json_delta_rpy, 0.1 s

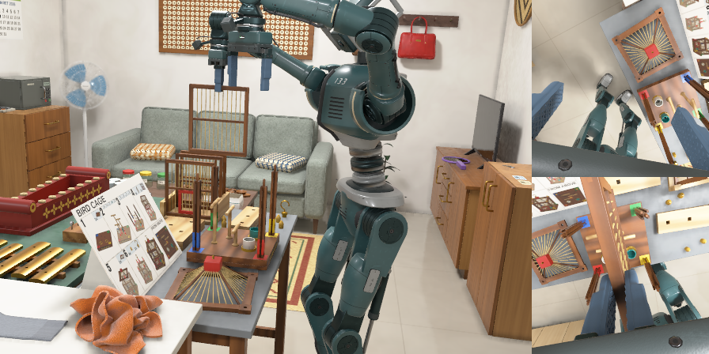R 465 -126 547, 0 -1 -100, -39 -92 1, 11. L 460 330 597, 0 0 -100, 48 -88 0, 110. Base. Camera 714 1606 689, -23 -94 -24, -97 22 5

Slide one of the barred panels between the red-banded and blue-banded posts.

{"right": {"position": {"x": -3.4, "y": 23.3, "z": -2.5}, "grip": 0.00}}
